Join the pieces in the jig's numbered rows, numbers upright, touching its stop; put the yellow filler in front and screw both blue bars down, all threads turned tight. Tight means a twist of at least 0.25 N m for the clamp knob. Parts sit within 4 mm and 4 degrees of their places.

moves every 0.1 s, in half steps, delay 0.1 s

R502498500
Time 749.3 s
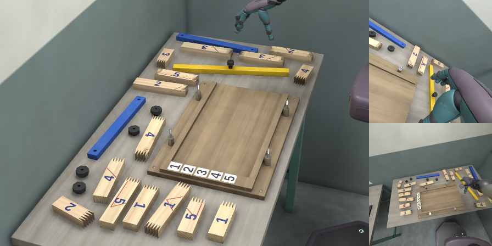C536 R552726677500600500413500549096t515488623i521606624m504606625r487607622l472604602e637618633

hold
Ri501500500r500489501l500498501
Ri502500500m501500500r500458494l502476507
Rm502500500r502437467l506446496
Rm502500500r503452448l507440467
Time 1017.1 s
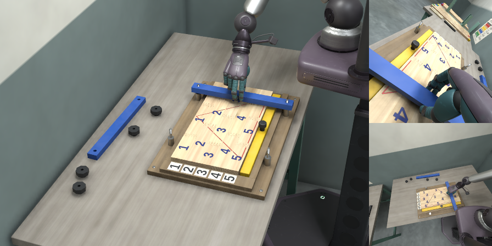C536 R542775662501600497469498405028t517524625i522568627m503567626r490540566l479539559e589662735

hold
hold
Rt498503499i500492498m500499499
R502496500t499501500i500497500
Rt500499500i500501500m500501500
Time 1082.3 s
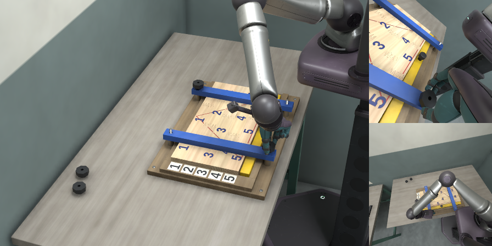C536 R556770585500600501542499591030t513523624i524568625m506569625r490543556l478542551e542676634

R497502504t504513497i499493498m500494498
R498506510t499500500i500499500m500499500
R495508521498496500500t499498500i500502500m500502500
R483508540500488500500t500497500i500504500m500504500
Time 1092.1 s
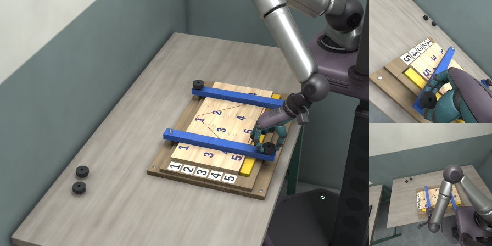C536 R555771584500600500402500519029t511522624i524565625m506567625r490543556l478542551e547662638

R501496504t504511498i499495499m500494498
Rt500499500i500501500m499501500
Rt500497500i500503500m499503500
R502496502t500496500i500505500m499504500
R502494502t502489499i500515499m500514499r500498504l501498502
R502488500t503492500i499515499m500510500r500499504l500499503
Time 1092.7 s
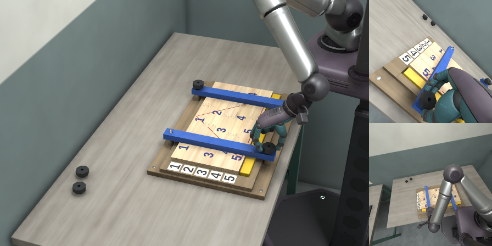C536 R555771585500600500402500520039t511517624i525570626m506572626r490543556l478542551e547661638

R502480500t503497500i499508500r500498507l500498506
R502464500i499501500l500499504e505482517
R502454502m501500500r500500503l500500502
R502454502t501501500i500499500r500500502l501500502
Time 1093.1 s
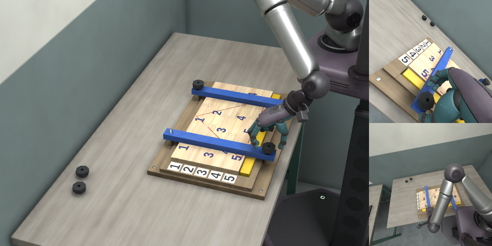C536 R555767584500600500402500521054t514512624i524581625m506581626r490540563l478539557e548659640

R502462502r500500502
R502476500
Rr500500501l500500501
Rl500500501
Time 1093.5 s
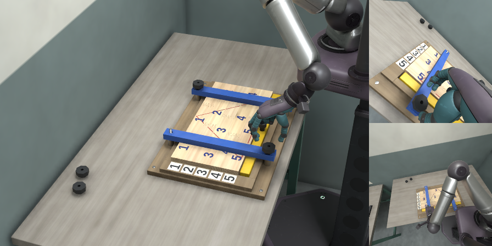C536 R555762585500600500402500521053t515512624i524581625m507581626r490540565l479539558e549656642

hold
hold
B499502500
B497509500
R502498500 B494518500
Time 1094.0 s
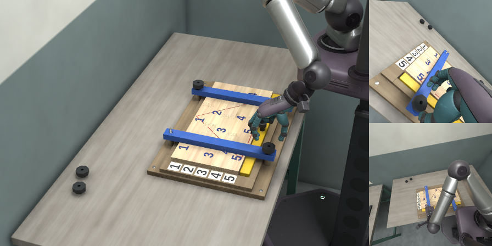C536 R555761584500600500402500521053t515512624i524581625m507581626r490540566l478539559e549655642

B491528500
B488537500
B485545500
B483551500
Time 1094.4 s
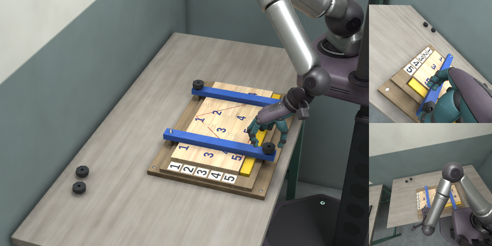C536 R553761574500600500402500521053t515512624i524581625m507581626r490540566l479539559e547655632

B481557500
B480562500
B479565500
B478566500
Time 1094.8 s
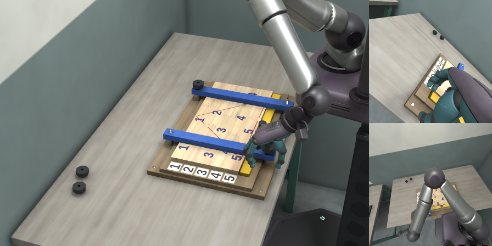C536 R548761551500600500402500521053t515512624i524581625m507581626r490540566l479539559e542655608

B478567500
B478566500
B479563500
B480559500
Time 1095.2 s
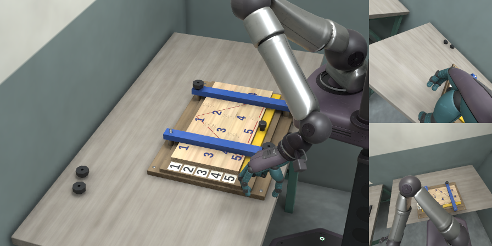C536 R543761522500600500402500521053t515512624i524581625m507581626r490540566l479539559e537655580

B482553500
B484547500
B487539500
B490531500
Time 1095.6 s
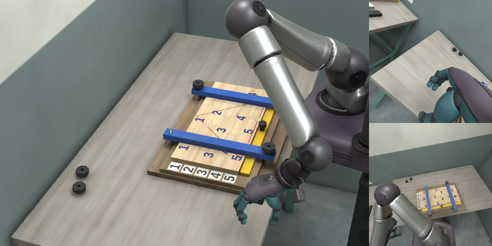C536 R538761499500600500402500521053t515512624i524581625m507581626r490540566l479539559e532655557

B493522500
B496513500
hold
hold
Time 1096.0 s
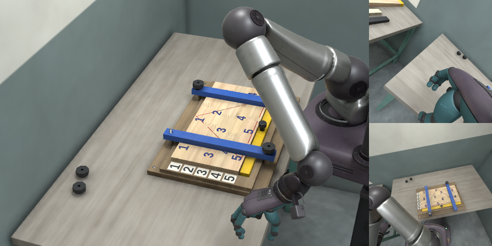C536 R536761488500600500402500521053t515512624i524581625m507581626r490540566l479539559e530655547

hold
hold
hold
hold
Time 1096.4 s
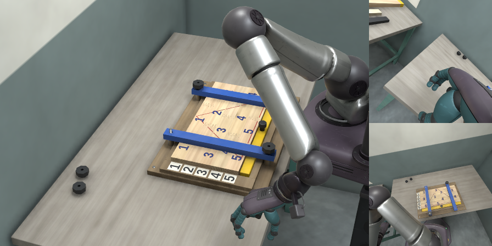C536 R536761489500600500402500521053t515512624i524581625m507581626r490540566l479539559e530655547

hold
hold
R488498510t500503500i500499500m500498499
R472498520500498500500t501510500i500495500m500495499r500500499l500500499
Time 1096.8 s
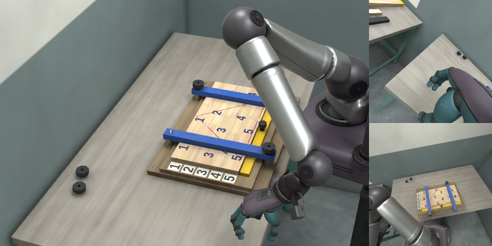C536 R536761489500600500402500521053t515513624i524581625m507581626r490540566l479539559e530655546

R443500537500496500500t500505500i500498500m500498500r500499500l501500500
R420500554500494500500t500499500r500500501
R398500567500494500500r500500501l500500501
R387498575500494500500m500501500
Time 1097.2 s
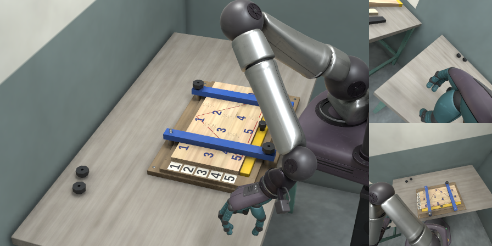C536 R527761494500600500402500518046t515517624i524578625m507578625r490540566l479539559e529654553

R380498578500494500500e501490604
R378498579500492502500e504494600
R378498579500492502500e507498594
R380498580500492502500e509498584
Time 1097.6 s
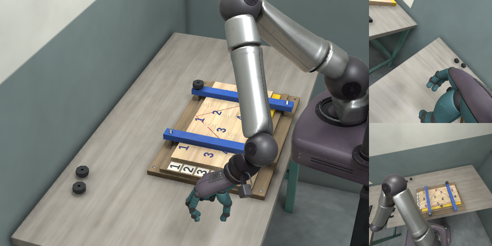C536 R507761506501600500401501515048t515515624i524578625m507579625r490540566l478539560e529651570

R380498580500494502500e510502577
R380496580500494502500e509506570
R380498580500494500500e506512564
R380496580500492500500e505516559
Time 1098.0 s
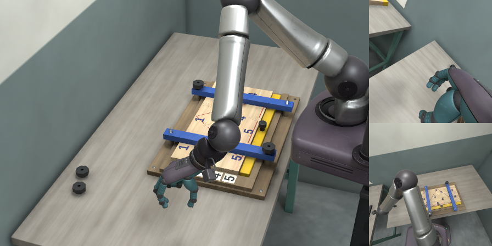C536 R487761519500600500401500511048t515515624i524578625m507579625r490540566l478539560e531652583

R380498580500492502500
R380498580500492502500
R380498580500492502500
R378498579
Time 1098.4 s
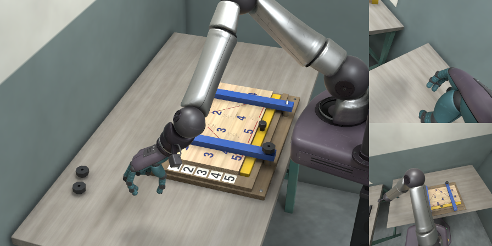C536 R467761532500600500400500506048t515515624i524578625m507579625r490540566l478539560e531654592

R380498580500494502500
R378496579500492502500e482552536
R380496580500492502500e478562535
R380498580500492502500
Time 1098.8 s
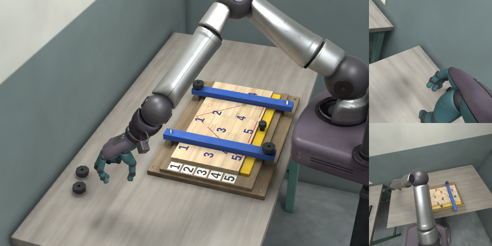C536 R447761544501600500400500502048t515515624i524578625m507579625r490540566l478539560e529660597

R380502580500492502500
R382508578500492502500
R393532572
R411558561500494502500
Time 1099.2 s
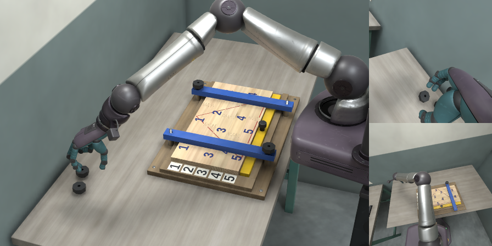C536 R427762557500600500400500498048t515515624i524578625m507579625r490540566l478539560e525673602

R441588541
R468602523
R489594508
R498574502
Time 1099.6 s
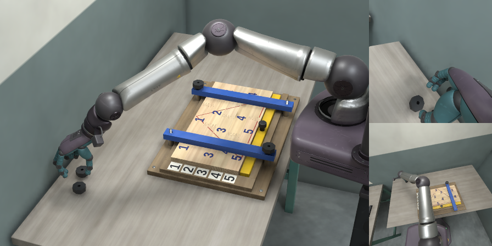C536 R417776563500600500400500496048t515515624i524578625m507579625r490540566l478539560e520689601

R502542500
hold
hold
hold
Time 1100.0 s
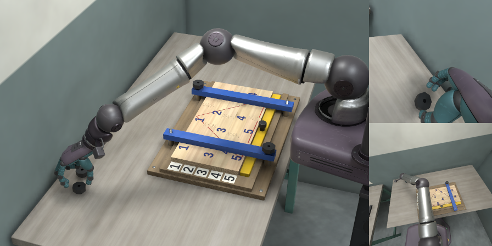C536 R416783563500600500400500496048t515515624i524578625m507579625r490540566l478539560e519695599

R502498500
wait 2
R504506501
R504514501
R504522501
R504524501
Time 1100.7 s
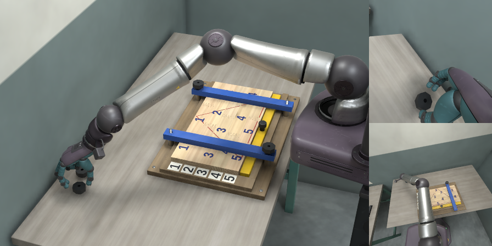C536 R416784563500600500400500496048t515515624i524578625m507579625r490540566l478539560e519696599

R504518501
hold
R502500500500500500500
hold
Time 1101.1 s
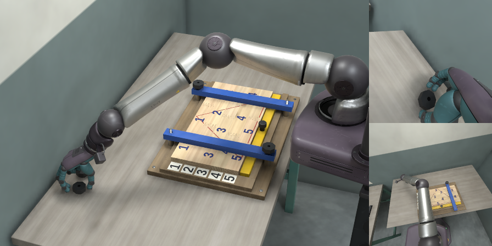C536 R416788563500600500400500496048t515515624i524578625m507579625r490540566l478539560e518698599

hold
R504498501
Rt500505500i500495500m500495500
hold
Ri500495500m500495500
